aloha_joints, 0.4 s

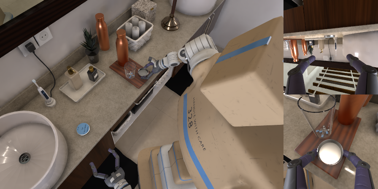R joints -37 6 59 98 -48 -17 115, 163 -574 30, 64 -23 -73, -34 -94 0, 63, tips 0 -41 146, 0 38 147. L joints 32 8 -82 50 14 24 -48, 447 -60 80, 51 -85 -14, 86 51 0, 86, tips 0 52 146, 0 -51 147. Torso joints 581. Camera 321 176 1045, -10 -50 -86, -99 14 3
[0.552, 0.141, -1.427, 0.871, 0.253, 0.416, -0.845, 0.68, 0.000, 0.052, 0.146, 0.000, -0.051, 0.147, -0.651, 0.111, 1.021, 1.707, -0.831, -0.304, 1.999, 0.50, 0.000, -0.041, 0.146, 0.000, 0.038, 0.147, 0.581]

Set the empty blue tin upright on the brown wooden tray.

[0.552, 0.141, -1.427, 0.871, 0.253, 0.416, -0.845, 0.68, 0.000, 0.052, 0.146, 0.000, -0.051, 0.147, -0.651, 0.111, 1.021, 1.708, -0.831, -0.304, 1.999, 0.67, 0.000, -0.052, 0.146, 0.000, 0.050, 0.147, 0.581]
